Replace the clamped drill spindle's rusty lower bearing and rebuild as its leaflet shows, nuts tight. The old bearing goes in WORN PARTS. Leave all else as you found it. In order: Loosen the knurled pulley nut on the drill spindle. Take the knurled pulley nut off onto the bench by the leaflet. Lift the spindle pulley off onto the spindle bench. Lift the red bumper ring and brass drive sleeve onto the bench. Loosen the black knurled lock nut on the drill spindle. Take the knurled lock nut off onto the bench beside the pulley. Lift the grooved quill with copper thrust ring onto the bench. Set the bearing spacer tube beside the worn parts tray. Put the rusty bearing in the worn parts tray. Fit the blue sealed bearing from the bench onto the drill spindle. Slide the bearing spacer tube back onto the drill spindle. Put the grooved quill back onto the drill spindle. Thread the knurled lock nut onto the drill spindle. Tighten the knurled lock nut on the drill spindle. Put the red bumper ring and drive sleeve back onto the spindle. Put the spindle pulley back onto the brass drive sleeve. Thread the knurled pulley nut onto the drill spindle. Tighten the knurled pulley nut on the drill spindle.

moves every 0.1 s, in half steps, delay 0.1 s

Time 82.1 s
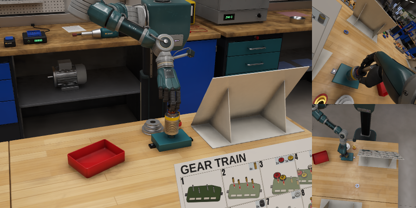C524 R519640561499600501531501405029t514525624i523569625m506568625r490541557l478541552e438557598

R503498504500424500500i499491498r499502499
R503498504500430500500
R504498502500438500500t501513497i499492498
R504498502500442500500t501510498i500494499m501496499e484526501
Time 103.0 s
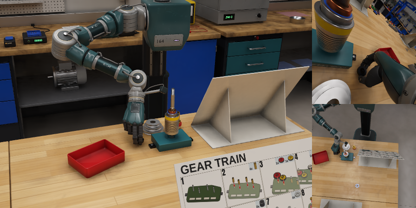C524 R488675563500600500494500400029t513525624i524569626m506568624r490543556l478541551e415597609

hold
Rt503511497i499493498m500496498
Rt501504499i499498499m500499499
Rt500499500i500501500m500501500
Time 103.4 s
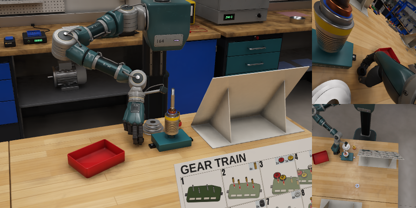C524 R488675563500600501494501400029t513525624i524569625m506567624r490543556l478541551e415597609

Rt500499500i500501500m500502500
Rt500498500i500502500m500502500
Rt500497500i500502500m500502500
Rt501493500i500506500m500505500r500499501l500499501
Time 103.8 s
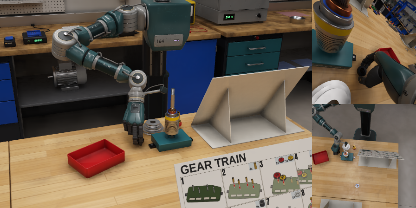C524 R488676563500600501494501400032t513523624i525571625m506570624r490543556l478541551e415597609

R502502505t502489501i500508501m500508501r500500503l501497503
Rt502488501i499505501r500499504l501498505
Rt502489500i499502500r500497505
Rt502491500m500502500r500498506
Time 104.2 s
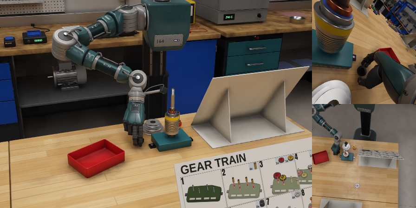C524 R489676563500600500494500400046t514517624i524579626m506577625r490542559l479539554e415597609

Rl500501503
R500500504t501497500r500501503l500500504
R500484504t501500500r500500502
R501468503t500509500i500497500m500497500l501500501
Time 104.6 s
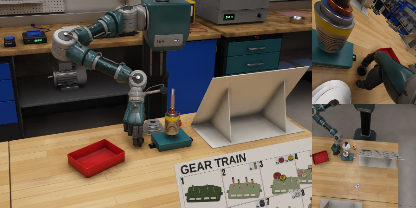C524 R489676563500600501494501400054t516510624i524579625m507579625r490541565l478539558e415597609

R501460503t500517499i500494500m500494499r500500497l501500497e492478503
R501464503t499502500i500501500m500501500r500500501l501500500
R501478503t499498500r500500501l500500501
R502492501i500504500m500504501
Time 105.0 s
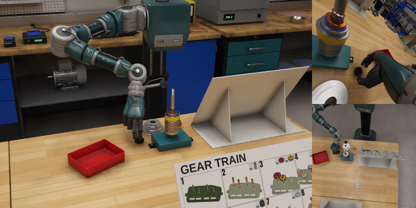C524 R488668563500600500494500400039t516521624i524575625m506575625r490540564l479539557e414593610

hold
Rt500499500
hold
Rt500497501i499504501m499495498
Rt500489501i497510501m498479487
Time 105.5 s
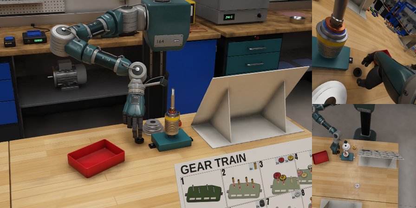C524 R488668563500600500494500400049t515515624i524579625m507579625r490540566l479539559e414593610

Rt500482500i495520500m499467468
Rt500480499i494519499m500471460
R501498503t501486499i495516497m501485467
Rt500489498i496508498m501499482
